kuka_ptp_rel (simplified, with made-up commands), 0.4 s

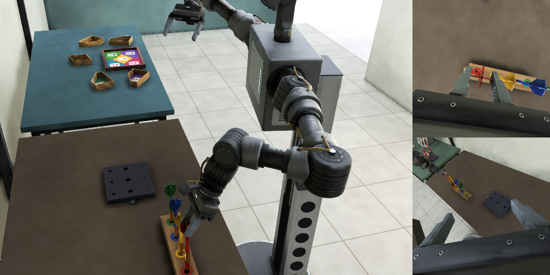R joints 114 52 -57 138 -66 17 -42, 402 -132 535, 38 69 -61, 87 -49 -1, 110. L joints 105 92 -103 125 -72 -18 -49, 412 547 220, 44 9 -89, 20 -98 0, 36. Torso joints 919. Base. Camera 452 1421 1077, -8 -84 -54, -100 9 2

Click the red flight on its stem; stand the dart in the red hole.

R: PTP_REL {A1 0.24, A2 -0.08, A3 0.10, A4 0.27, A5 -0.01, A6 0.04, A7 0.44}
L: PTP_REL {A1 -0.11, A2 0.45, A3 -0.02, A4 0.01, A5 0.28, A6 -0.03, A7 -0.49}
L: GRIP(0.4)
